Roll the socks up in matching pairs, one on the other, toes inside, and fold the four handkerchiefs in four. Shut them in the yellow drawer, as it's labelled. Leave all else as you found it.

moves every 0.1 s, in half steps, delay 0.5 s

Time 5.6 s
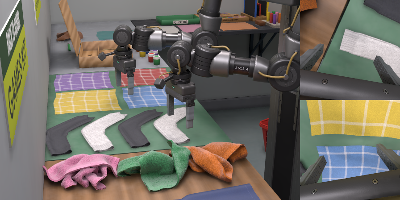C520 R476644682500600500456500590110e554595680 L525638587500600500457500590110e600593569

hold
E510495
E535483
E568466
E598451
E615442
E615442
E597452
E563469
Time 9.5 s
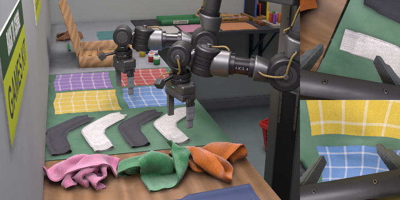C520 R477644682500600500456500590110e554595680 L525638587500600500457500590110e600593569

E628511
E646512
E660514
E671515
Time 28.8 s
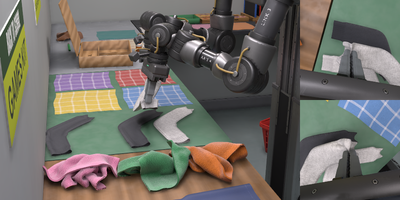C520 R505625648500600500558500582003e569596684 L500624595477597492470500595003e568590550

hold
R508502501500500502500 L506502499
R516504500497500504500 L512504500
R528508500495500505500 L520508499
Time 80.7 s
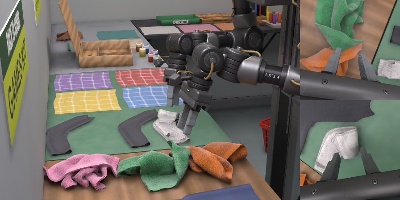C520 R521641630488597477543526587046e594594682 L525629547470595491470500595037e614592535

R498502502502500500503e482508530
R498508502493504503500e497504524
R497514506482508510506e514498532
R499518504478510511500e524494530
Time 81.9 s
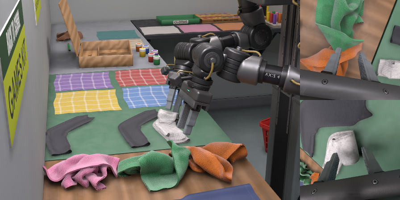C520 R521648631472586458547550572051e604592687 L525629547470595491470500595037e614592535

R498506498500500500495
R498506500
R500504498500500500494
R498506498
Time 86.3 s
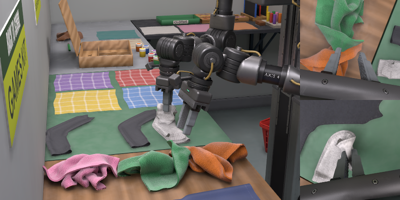C520 R516643623495600501543501590009e569596682 L525629547470595491470500595037e614592535

R498500484514480500500
R501500482514480500500
R501502482514480500500
R500504486512484500500
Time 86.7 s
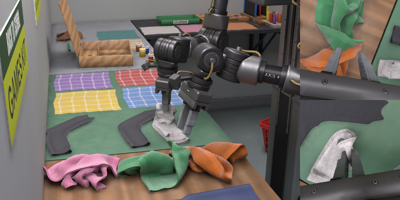C520 R516641620498599514533488594009e561594677 L525629547470595491470500595037e614592535

R502504488510486499500
R501506490508486499500
R501508490508486499500
R501512492506488499500
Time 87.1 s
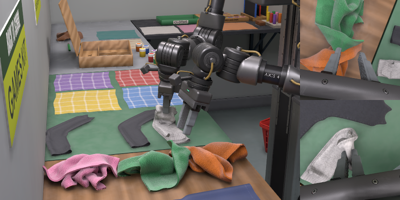C520 R515641616495597523520478596009e556593672 L525629547470595491470500595037e614592535

R501514492506488501500
R501516494506490501500
R501514496504492499500
R501510496502494498500
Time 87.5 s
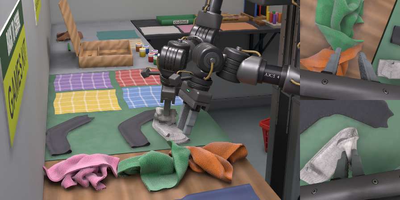C520 R516643614492595530510471595009e552591669 L525629547470595491470500595037e614592535

R501506496502494500500
R500504498
R500502500
hold
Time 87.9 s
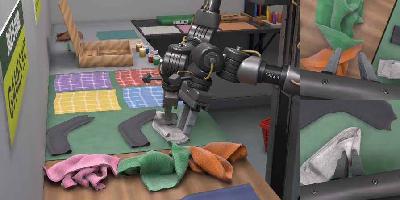C520 R516646612490594533502467594009e550590666 L525629547470595491470500595037e614592535

hold
hold
hold
hold
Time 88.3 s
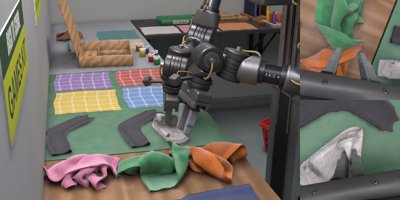C520 R516647612489593534500466594009e549590666 L525629547470595491470500595037e614592535

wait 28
R500500498
R500502498500496500500
R503502494500494502500
R503504494502494502500
R503504492502494502500
R503504492500496500509
R503502492
R503502494500498500510
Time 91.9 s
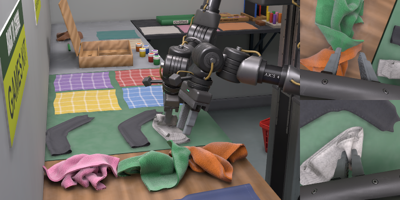C520 R516647611488593533499466594009e549590665 L525629547470595491470500595037e614592535

R501500494500498500504
R501500494500500500500
R501500494
R503502496500500500504
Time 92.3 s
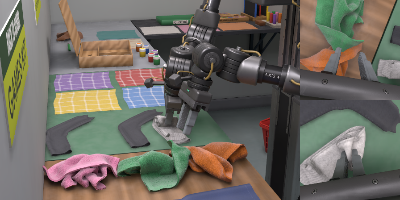C520 R516648610486593533497466594010e549590665 L525629547470595491470500595037e614592535

R500500498
R500498500500500500507
R500494500498500500500
R500488498494498501500
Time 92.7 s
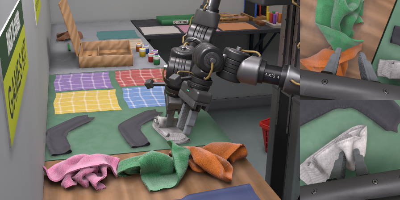C520 R517648609486593533496466594014e549589664 L525629547470595491470500595037e614592535

R501480496490498501500
R503474494488496500504
R503470494484496500500
R501470494482496501500
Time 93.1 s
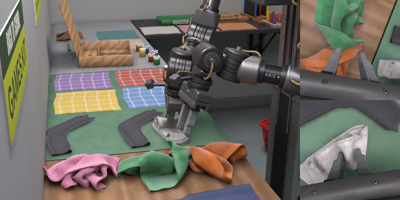C520 R517648608486593533496466594024e549589663 L525629547470595491470500595037e614592535

R501476496482494501500
R500482498482494499506
R502490502478496497500
R499494508477496495504
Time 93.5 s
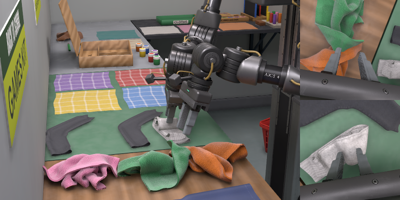C520 R517644607485595526494473596028e550590666 L525629547470595491470500595037e614592535

R495498518475496494500
R495498521475496494503
R494498525475496494500
R493498523476496497504
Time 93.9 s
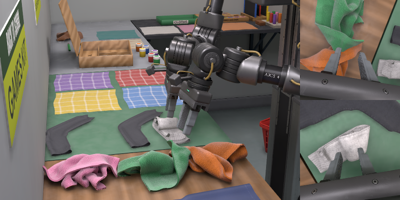C520 R517639607485598512491486599034e554592670 L525629547470595491470500595037e614592535

R493498519480496497500
R496500514486498498500
R499500508
hold
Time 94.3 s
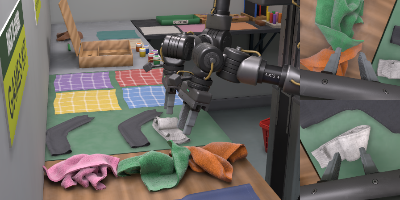C520 R516638611490599492487507599041e568595676 L525629547470595491470500595037e614592535

hold
hold
R500502500504498501492
R500506500506494499485
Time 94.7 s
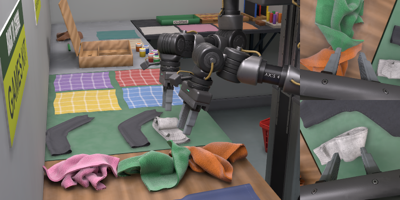C520 R516638614492598481486518597045e578595674 L525629547470595491470500595037e614592535

R500512498512492500500
R501516496514490500485
R498518498518488501500
R500520498516488500492
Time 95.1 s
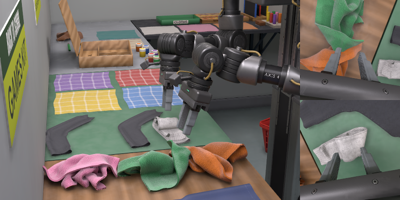C520 R516638614492598482486517597045e578595674 L525629547470595491470500595037e614592535

R501520496514490500500
R501518496510494499500
R501518496
R500518498
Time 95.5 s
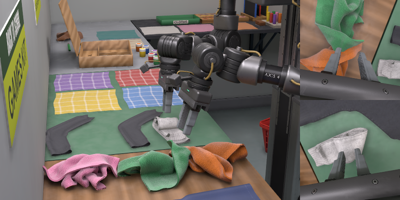C520 R515641613493599491478507597022e570595676 L525629547470595491470500595037e614592535

R502518498
R501518496
R501514496
R501510496
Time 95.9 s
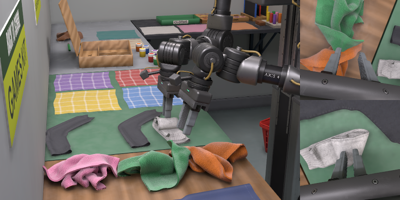C520 R515645613493600498474500596014e565595676 L525629547470595491470500595037e614592535

R503504492
R503502490
R504500486
R505500482
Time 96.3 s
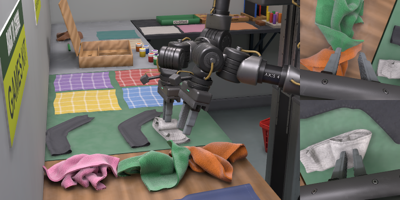C520 R516648612493600499474500596014e564595676 L525629547470595491470500595037e614592535

R507500479
R507500479
R507500481
R504500484
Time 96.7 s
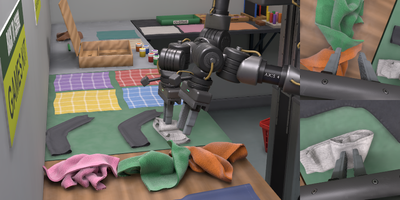C520 R516649611493600498474500596014e563595676 L525629547470595491470500595037e614592535

R504500486
R503500490
hold
hold
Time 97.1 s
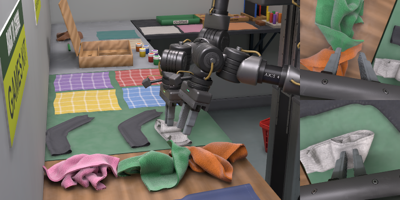C520 R517649607493600498474500596014e562594674 L525629547470595491470500595037e614592535

R500500500
hold
hold
R500494500
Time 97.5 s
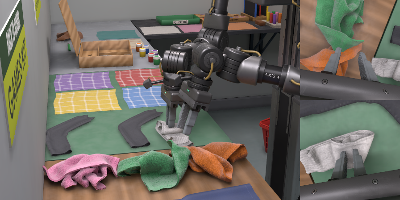C520 R518649604493600498474500596014e561594672 L525629547470595491470500595037e614592535

R500488500
R500482498
R500478498
R500478498
R502484498500500500513
R503492494500502498500
R501498492500504498526
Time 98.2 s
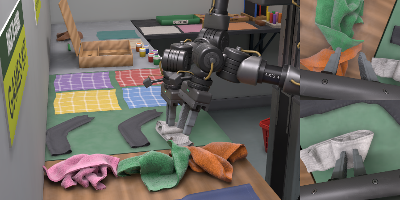C520 R518648604493600498474500596014e561594672 L525629547470595491470500595037e614592535

R502500488501506496500
R504500484501508496513
R504502486501508496500
R503504492502506498500
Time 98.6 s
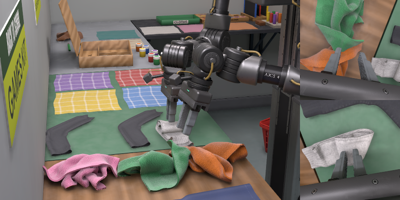C520 R518644603493600498474500596018e562594671 L525629547470595491470500595037e614592535

R501506496
R500510498
R500516500
R500522500
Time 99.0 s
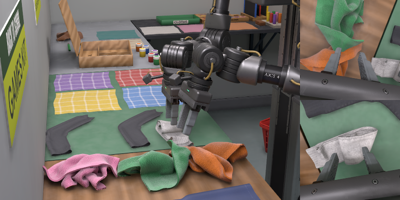C520 R519644601495600499478500598052e562593668 L525629547470595491470500595037e614592535

R500522500
R500522500
R500518500
R500514502
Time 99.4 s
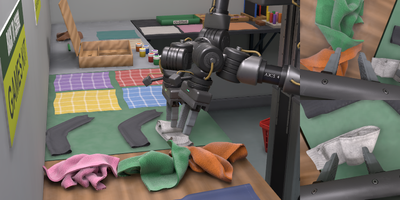C520 R519646600496600500480499598052e561593667 L525629547470595491470500595037e614592535

hold
R500502500
R500500500498500500493
hold
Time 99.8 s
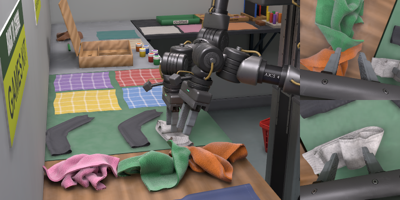C520 R519651600496600500480499598052e560593667 L525629547470595491470500595037e614592535

hold
hold
R500502498500500500492
hold
R500500498
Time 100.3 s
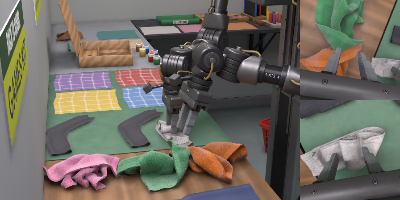C520 R519651600496600499480500598052e560593667 L525629547470595491470500595037e614592535

hold
R500500500500500500490
R500500498500500500490
hold
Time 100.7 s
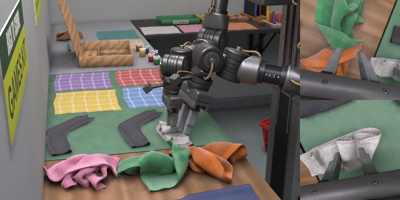C520 R519651600496600499480500598037e560593667 L525629547470595491470500595037e614592535

hold
R500502500500500500494
hold
hold
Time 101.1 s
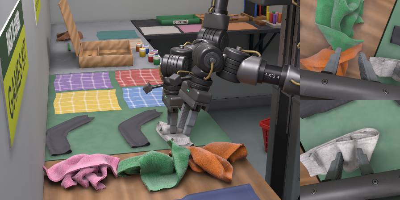C520 R519651600496600499480500598027e560593667 L525629547470595491470500595037e614592535

R502500498
R502500498500500500492
hold
hold
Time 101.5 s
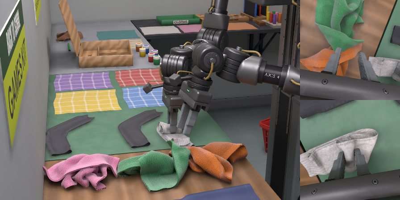C520 R519651599496600499480500598022e560593667 L525629547470595491470500595037e614592535

hold
R500502500500500500494
R500502498
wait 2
R500500500500500500495
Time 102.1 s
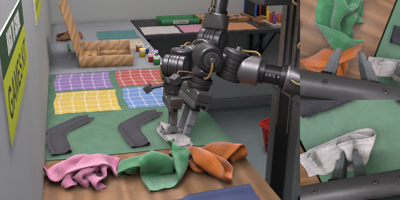C520 R520651599496600499480500598014e560593667 L525629547470595491470500595037e614592535

R500500500500500500495
hold
hold
hold
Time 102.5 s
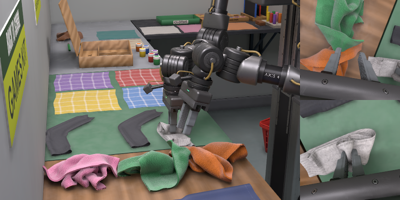C520 R520651599496600499480500598010e560593667 L525629547470595491470500595037e614592535

hold
R500496502500502500500
R499490504500504500500
R499484508500506500500
R498478512500508500500
R498474516500510502500
R498474516500512502500
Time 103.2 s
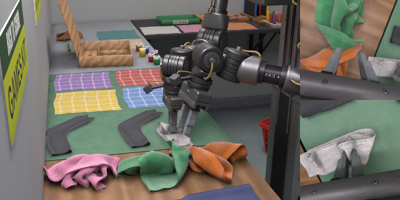C520 R520651599496600500480500598008e560593667 L525629547470595491470500595037e614592535

R498480516500514502500
R498484516500514500500
R497490520502516500500
R499496522504516501500
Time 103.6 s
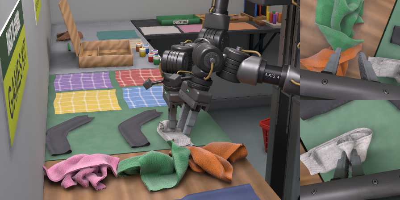C520 R519648601496600500485500599008e561593667 L525629547470595491470500595037e614592535

R500498526508518501500
R500498530508522499500
R501498533508526499500
R503498533510526499500
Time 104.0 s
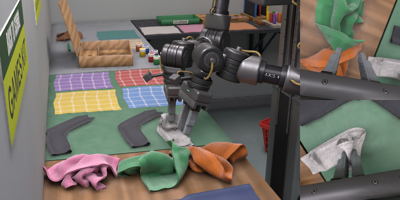C520 R519644604495600500494500600008e562594670 L525629547470595491470500595037e614592535

R504498531510524499500
R502498527510524499500
R501500520508524499500
R500500512508520501500
